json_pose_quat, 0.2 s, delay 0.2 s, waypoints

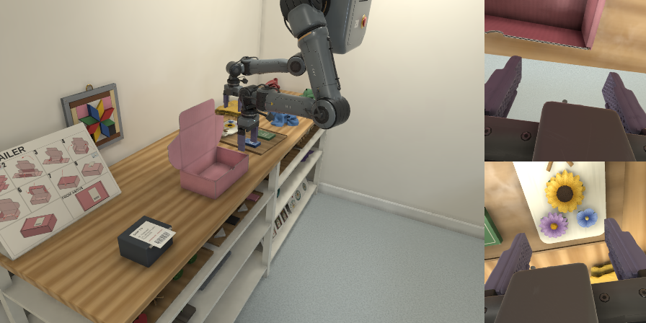R 545 -199 976, 0 0 -100, 100 -7 0, 84. L 229 194 992, 0 0 -100, 0 -100 0, 94. Base. Camera -374 1308 1586, 43 -77 -47, -86 -51 3
{"right": {"position": [0.545, -0.199, 0.976], "rotation": [0.003, 0.731, 0.682, 0.000], "gripper": 0.084}, "left": {"position": [0.229, 0.194, 0.992], "rotation": [0.000, 1.000, 0.000, -0.001], "gripper": 0.094}, "base": [0.000, 0.000, 0.000]}

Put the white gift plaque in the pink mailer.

{"right": {"position": [0.545, -0.198, 0.976], "rotation": [0.002, 0.733, 0.680, 0.002]}, "left": {"position": [0.229, 0.195, 0.992]}, "base": [0.002, -0.011, 0.007]}
